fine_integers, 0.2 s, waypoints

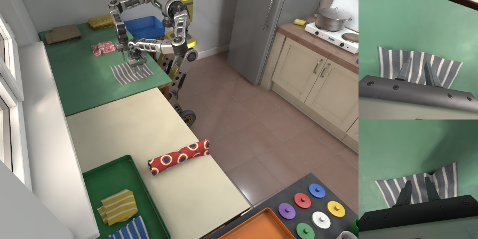R 399 41 44, 0 0 -100, -100 -2 0, 32. L 391 260 43, 0 0 -100, 100 3 0, 32. Base. Camera 765 1511 919, -33 -61 -72, -88 48 0
39897,4089,4413,-22478,21924,-4,3151,39137,25952,4327,21860,22552,-45,3159,0,0,0

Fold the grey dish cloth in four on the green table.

40535,4427,1813,-22466,21861,-96,3151,39598,26385,1727,21880,22531,-9,3159,14,-4,-9
